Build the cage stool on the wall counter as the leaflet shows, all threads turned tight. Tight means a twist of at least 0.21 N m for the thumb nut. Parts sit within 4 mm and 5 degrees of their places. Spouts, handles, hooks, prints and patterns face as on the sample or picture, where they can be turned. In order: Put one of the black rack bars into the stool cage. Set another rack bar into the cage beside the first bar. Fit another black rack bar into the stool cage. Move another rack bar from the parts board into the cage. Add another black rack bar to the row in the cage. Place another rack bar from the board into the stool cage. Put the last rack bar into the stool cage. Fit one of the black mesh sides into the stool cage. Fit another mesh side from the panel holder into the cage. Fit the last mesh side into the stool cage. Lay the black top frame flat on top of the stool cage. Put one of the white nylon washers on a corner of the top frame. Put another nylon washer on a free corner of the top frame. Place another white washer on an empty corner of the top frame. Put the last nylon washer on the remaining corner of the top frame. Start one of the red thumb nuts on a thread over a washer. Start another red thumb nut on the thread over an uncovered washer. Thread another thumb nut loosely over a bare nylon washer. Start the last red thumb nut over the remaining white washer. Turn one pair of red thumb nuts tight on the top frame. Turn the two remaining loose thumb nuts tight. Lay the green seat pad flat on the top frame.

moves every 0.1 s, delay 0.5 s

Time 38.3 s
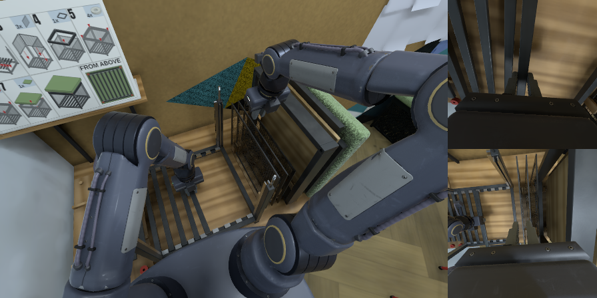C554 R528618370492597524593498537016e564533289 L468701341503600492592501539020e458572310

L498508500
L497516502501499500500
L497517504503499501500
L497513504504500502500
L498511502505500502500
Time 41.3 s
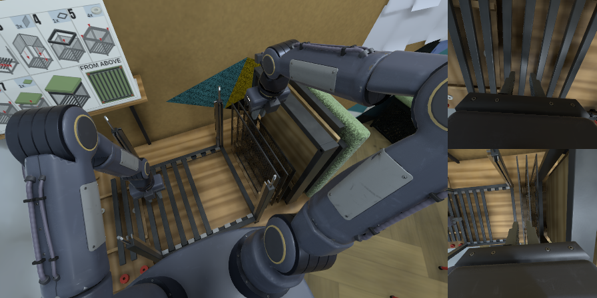C554 R528618370492597524593498537016e564533289 L430695331500600500593500537030e432563304

L460510486
L473515491
L489517496
L497512498
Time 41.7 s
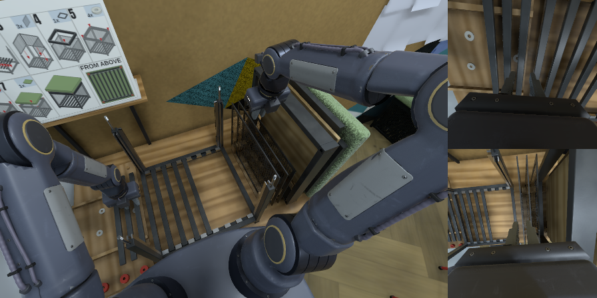C554 R528618370492597524593498537016e564533289 L409695325500600500593500537030e415563299

hold
hold
hold
L501510500
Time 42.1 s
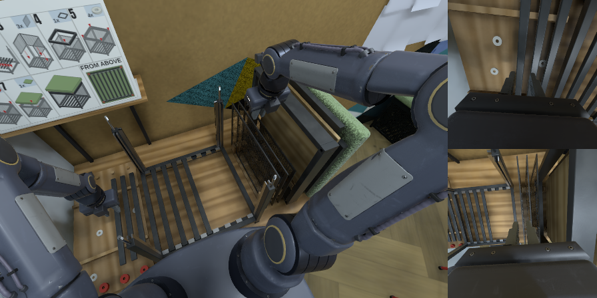C554 R528618370492597524593498537016e565533289 L392699319500600500593500537030e403567294

L501521499
L501526499
L500522499
L500513499
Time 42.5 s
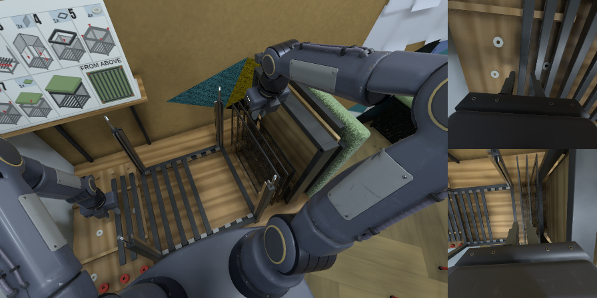C554 R528618370492597524593498537016e564533289 L391703319500600500593500537030e401570295

hold
hold
hold
L500499499500500500479
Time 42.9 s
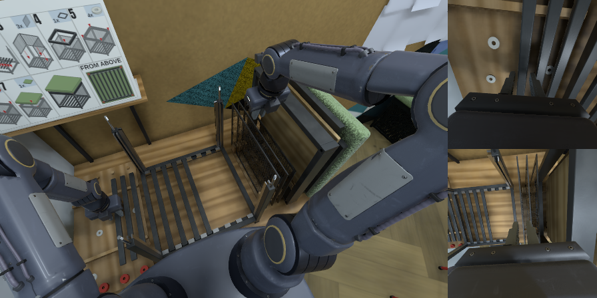C554 R528618370492597524593498537016e565533289 L391711319500600500593500537030e400576299

hold
hold
hold
hold
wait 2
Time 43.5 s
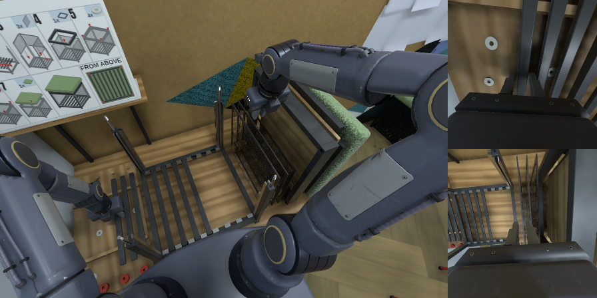C554 R528618370492597524593498537016e564533289 L391713319500600500593500537030e399579300

hold
L500487501
L501475503500499500500
L507466507500495500500
L516465509500489500500
L524475510500485500500
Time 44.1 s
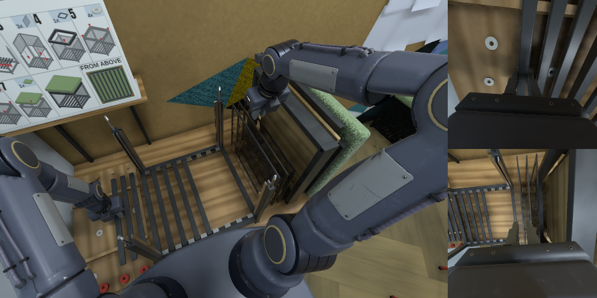C554 R528618370492597524593498537016e564533289 L391713319500600500593500537021e399579300

L530488508500483500500
L538495507500482500500
L544496505500483500500
L550496502500487500500
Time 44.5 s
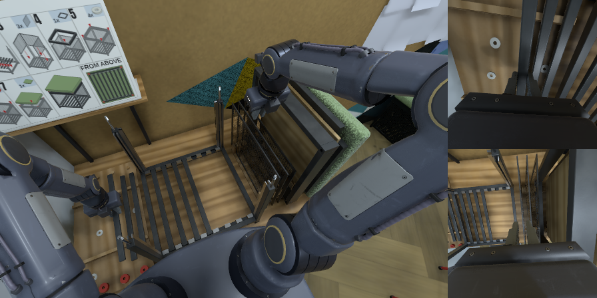C554 R528618370492597524593498537016e565533289 L393703321500600500591500542020e402572298

L554497499500492500500
L556499498500498499500
L556500501500503499500
L553502507499506499500
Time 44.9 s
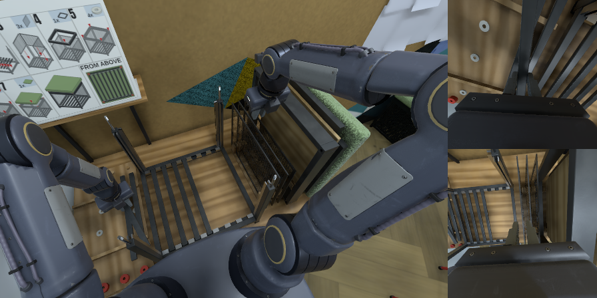C554 R528618370492597524593498537016e565533289 L407698325500600500577500564020e415565300

L552502514498509499500
L551503520498511498500
L550504523498512498500
L548504524498513498500
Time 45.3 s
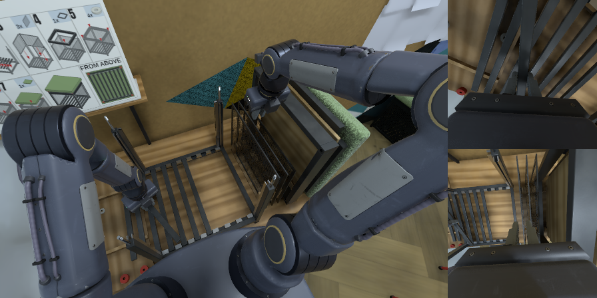C554 R528618370492597524593498537016e564533289 L430697325500600500571500571020e433563304

L548504525498513498500
L546504524499512498500
L543503522499511498500
L535502518499509499500
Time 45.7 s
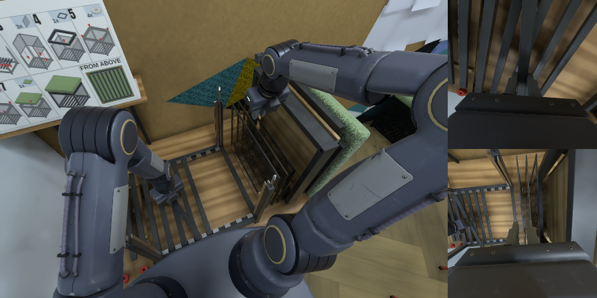C554 R528618370492597524593498537016e564533289 L452699331501600497580501561020e450565307

L524501512499507499500
L512500506
hold
L500499499
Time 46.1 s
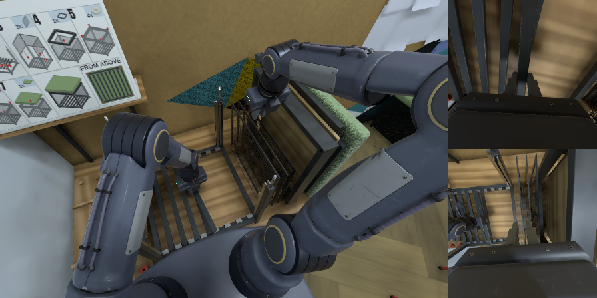C554 R528618370492597524593498537016e564533289 L473701342503600493589500545020e462572309

hold
L500500499
L499508501
L498516502501500500500
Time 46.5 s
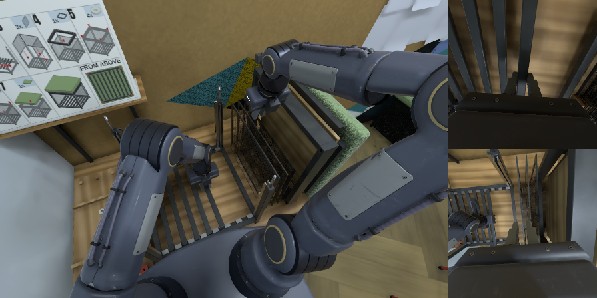C554 R528618370492597524593498537016e564533289 L482702347503600492593500537020e467578310

L497516503503500501500
L497513504504500502500
L498510503505500502500
L499509501506500502500
L499505499
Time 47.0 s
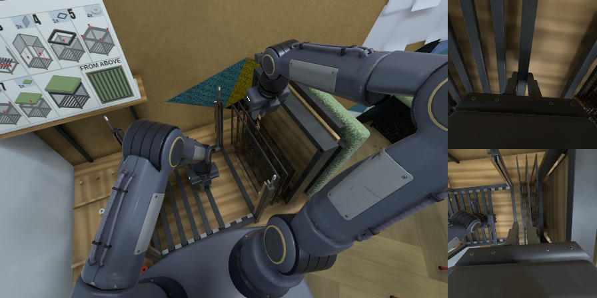C554 R528618370492597524593498537016e564533289 L482704347503600492593500537020e467579311

hold
hold
hold
L500500499500500500510
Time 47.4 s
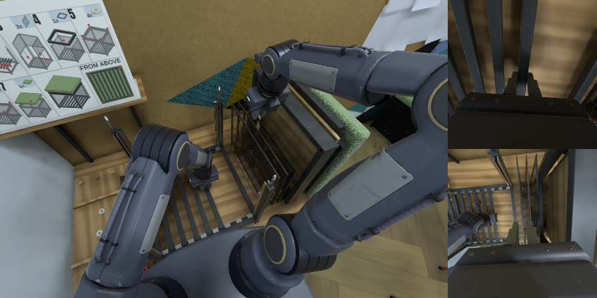C554 R528618370492597524593498537016e564533289 L481710349501600498593500537020e470583312

hold
L500500499
L500498499
L499489499
L498477499
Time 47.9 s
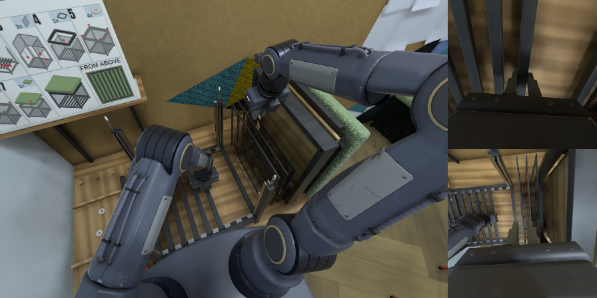C554 R528618370492597524593498537016e564533289 L481711349500600500593500537020e471584312

L491466496
L481461493
L467471488
L455486484
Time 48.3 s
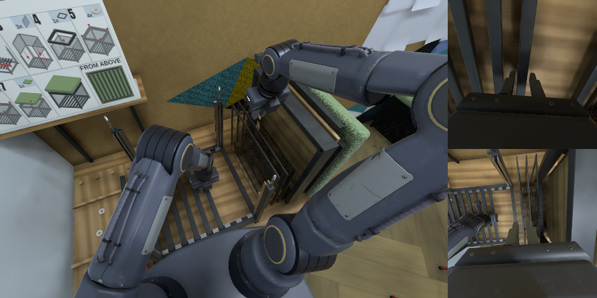C554 R528618370492597524593498537016e564533289 L481711349500600500593500537030e471584312

L450496482
L449499482
L449499482
L449499482
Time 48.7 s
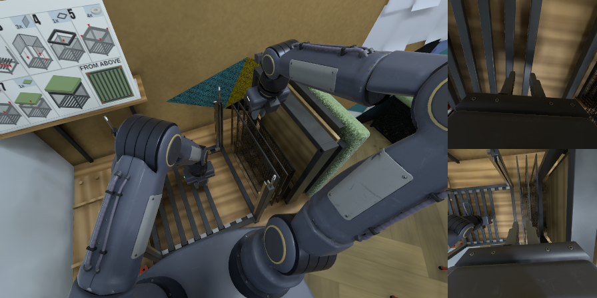C554 R528618370492597524593498537016e564533289 L475697347500600501593500537030e467573308

L449500482
L448500482
L449500483
L449500483
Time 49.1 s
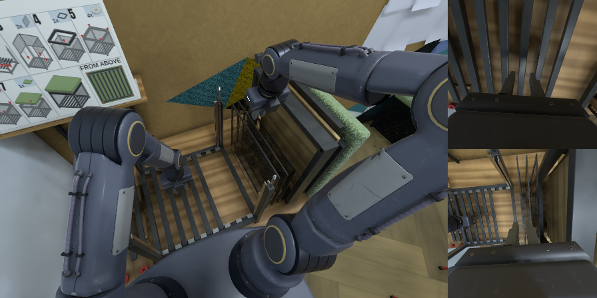C554 R528618370492597524593498537016e564533289 L454695340500600500593500537030e453566307

L449499482
L450500482
L453504483
L457509485
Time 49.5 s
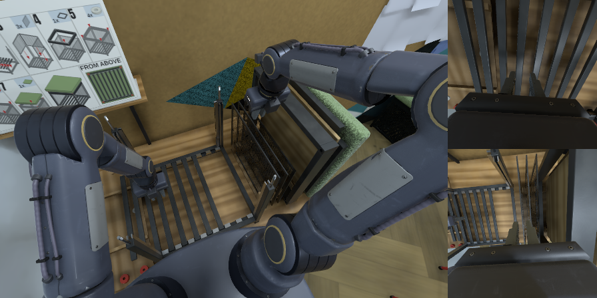C554 R528618370492597524593498537016e564533289 L432695333500600500593500537030e436564305

L471515490
L487518495
L496512498
hold
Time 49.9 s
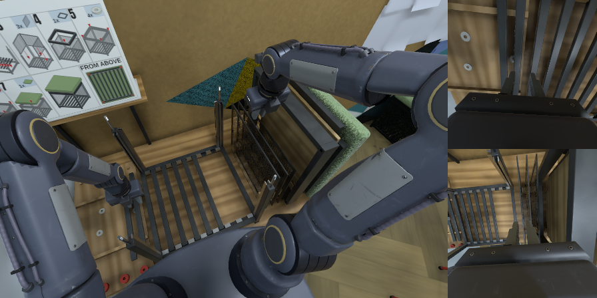C554 R528618370492597524593498537016e564533289 L411696326500600500593500537030e419563301

hold
L501500499
L501502499
L500511499
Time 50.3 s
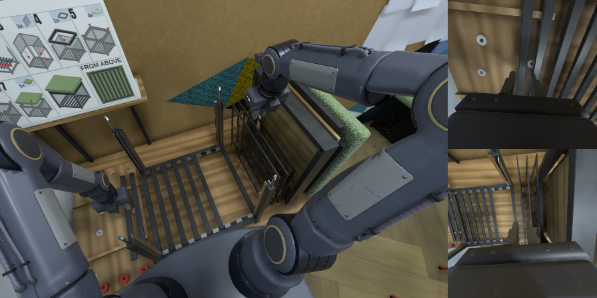C554 R528618370492597524593498537016e565533289 L401702323500600500593500537030e409568299

L500520499
L500524499
L501521499
L501513499
hold
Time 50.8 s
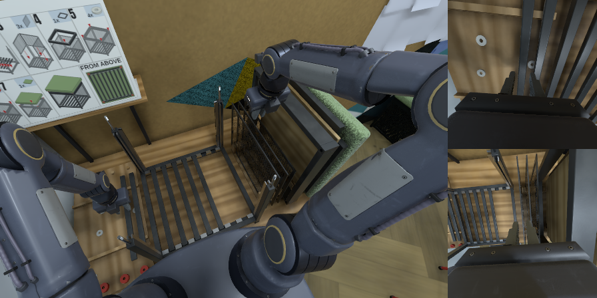C554 R528618370492597524593498537016e564533289 L401703323500600500593500537030e408569300

hold
hold
L500499499500500500479
hold
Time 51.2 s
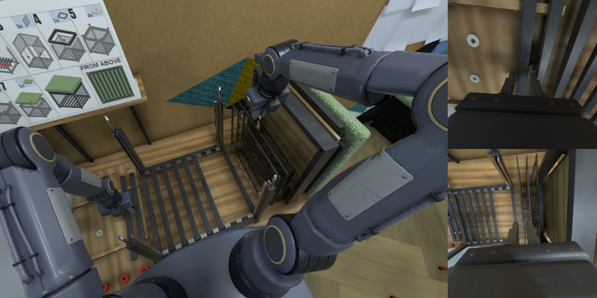C554 R528618370492597524593498537016e565533289 L401712322500600500593500537030e407577304

hold
hold
hold
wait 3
L499488501
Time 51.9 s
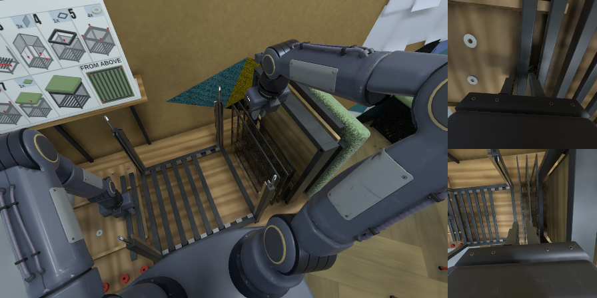C554 R528618370492597524593498537016e564533289 L401713322500600500593500537030e407578304

L499475503500499500500
L503466505500494500500
L508465505500489500500
L512476504500485500500
L516488503500483500500
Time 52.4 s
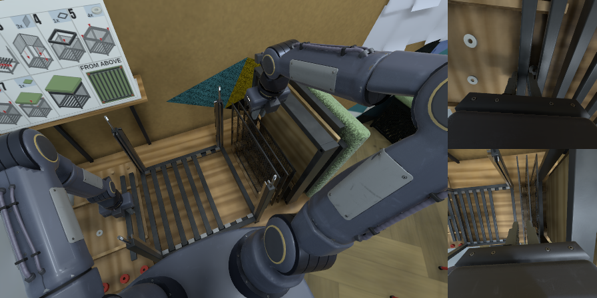C554 R528618370492597524593498537016e564533289 L401713322500600500593500537021e407578304

L524494501500482500500
L532495500500483500500
L542496498500487500500
L551498496500492500500
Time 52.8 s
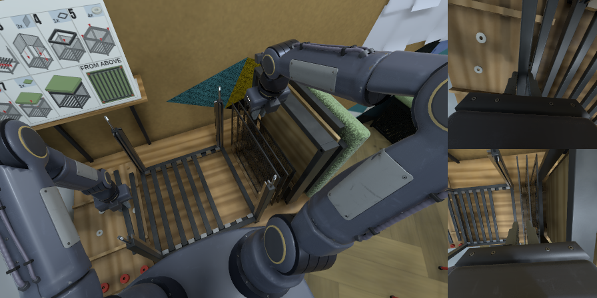C554 R528618370492597524593498537016e564533289 L402699325500600500588500547020e411568300

L554500497500498500500
L556500501500502499500
L554501508499506499500
L552502515499508499500
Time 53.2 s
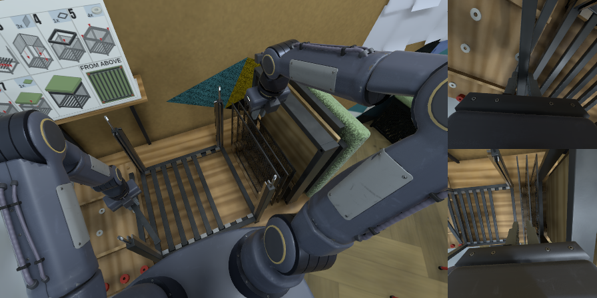C554 R528618370492597524593498537016e565533289 L414697325500600500573500568020e421564302

L550503520499509499500
L550503522499510498500
L549503523498510498500
L549502524498510499500
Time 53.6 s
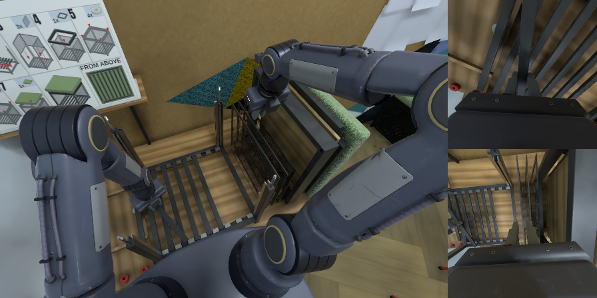C554 R528618370492597524593498537016e564533289 L437697325500600500572500570020e439563305

L548502524499510499500
L547503524499510498500
L547503523499511498500
L544503522499510499500
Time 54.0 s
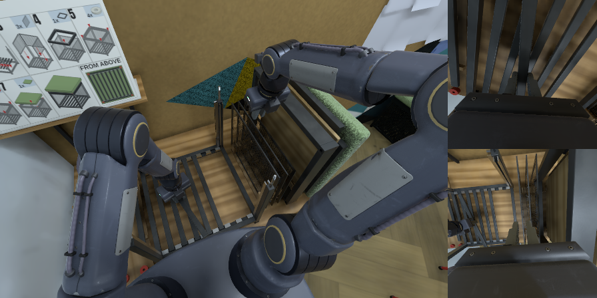C554 R528618370492597524593498537016e564533289 L459699334502600497581500559020e455566307

L534502517499507499500
L525501512500505499500
L511500505
L504499501500501499500
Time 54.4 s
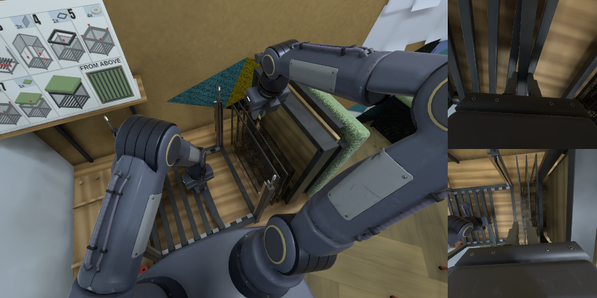C554 R528618370492597524593498537016e564533289 L480700344503600494589501546020e467574308

hold
hold
hold
hold
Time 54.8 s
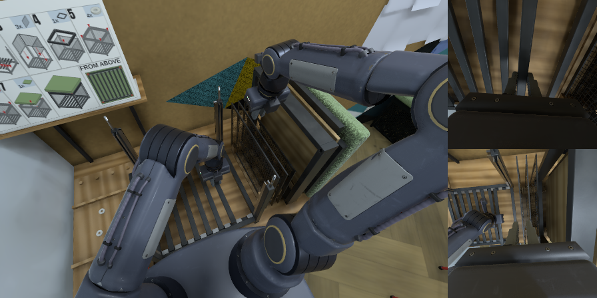C554 R528618370492597524593498537016e564533289 L493702351503600492593500537020e474581309

L498498499
hold
L499499498
hold
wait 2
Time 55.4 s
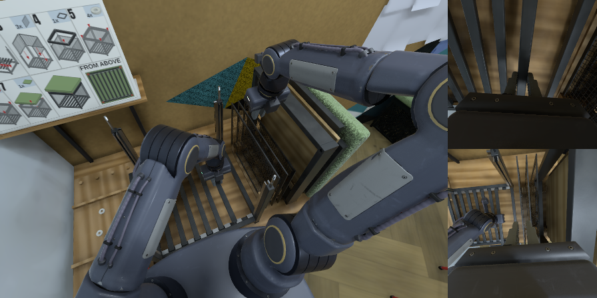C554 R528618370492597524593498537016e564533289 L493702351503600492593500537020e474582310

L499508501
L498516502501499501500
L498517503503499501500
L498512505505500501500
L498511503505500502500
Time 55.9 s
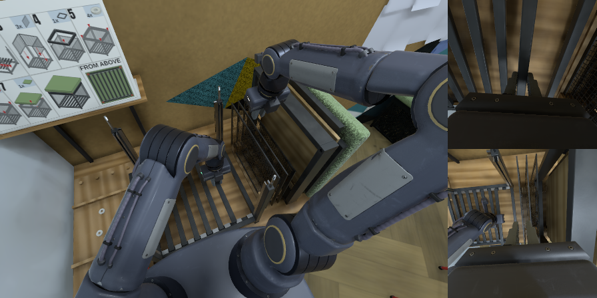C554 R528618370492597524593498537016e564533289 L493702351503600492593500537020e474582310

L498509501506500503500
L499505499
hold
hold
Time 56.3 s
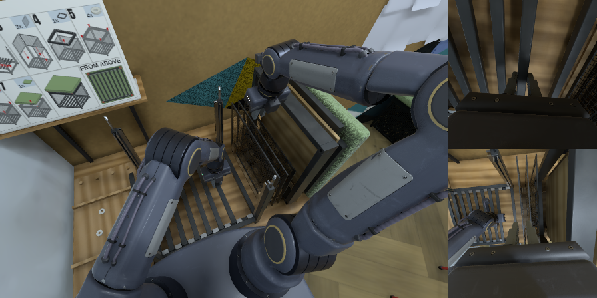C554 R528618370492597524593498537016e564533289 L493707352503600494593500538021e475586311

L499500499500500500510
hold
L500501499
L500499499
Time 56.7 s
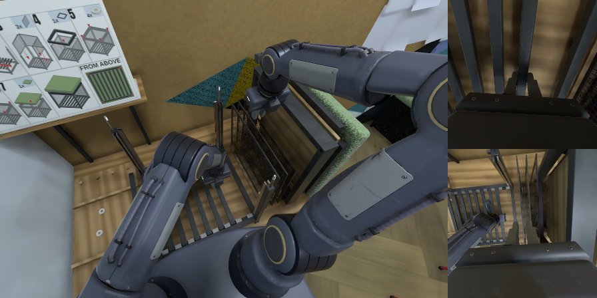C554 R528618370492597524593498537016e564533289 L492711353500600501593500537021e479588310

L500488499
L498475499
L490465496
L480462492
L466471487
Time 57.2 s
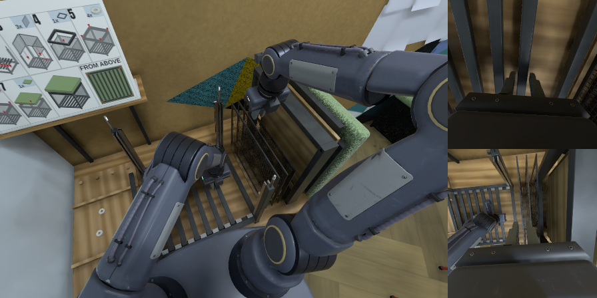C554 R528618370492597524593498537016e564533289 L492712353500600500593500538030e479589310

L454486484
L448496482
L448499482
L448500481
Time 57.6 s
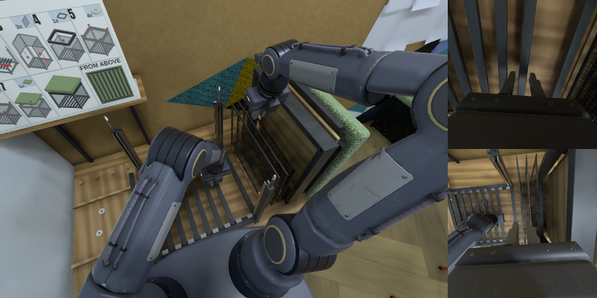C554 R528618370492597524593498537016e564533289 L491703353500600501593500538031e477581308

L449500482
L448499482
L448499482
L447500482
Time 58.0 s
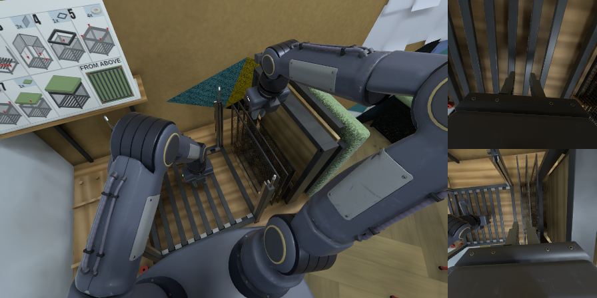C554 R528618370492597524593498537016e564533289 L473695347500600501593500538031e465569306

L447500481
L448500482
L448500482
L451504483500500500500
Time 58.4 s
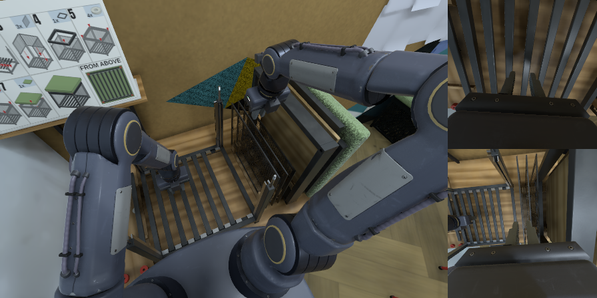C554 R528618370492597524593498537016e564533289 L451695340500600500593500538031e450565307

L457508484
L471514490
L485518495
L497513498
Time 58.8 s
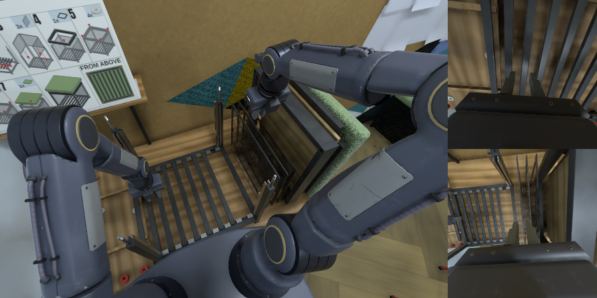C554 R528618370492597524593498537016e564533289 L429695332500600500593500537031e432563305

hold
hold
hold
hold
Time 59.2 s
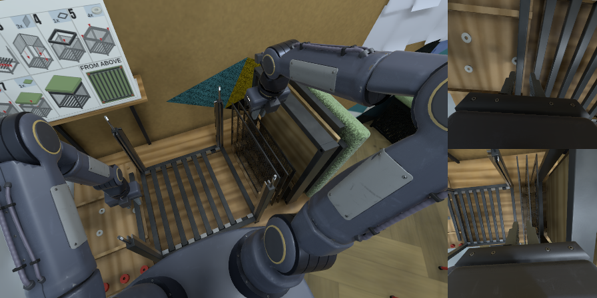C554 R528618370492597524593498537016e565533289 L411699327500600500593500537031e417566302

hold
L500499500
hold
hold
